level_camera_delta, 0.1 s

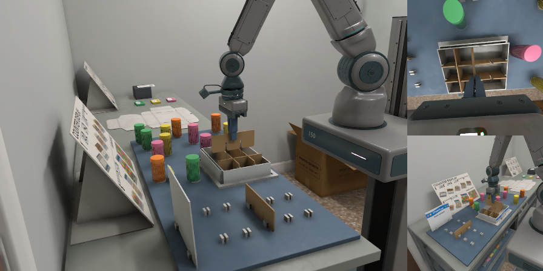R 75 343 989, 0 100 0, -32 0 95, 2. Camera 467, -2 32 95, 100 5 0

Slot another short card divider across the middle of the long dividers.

R502508499500500500498
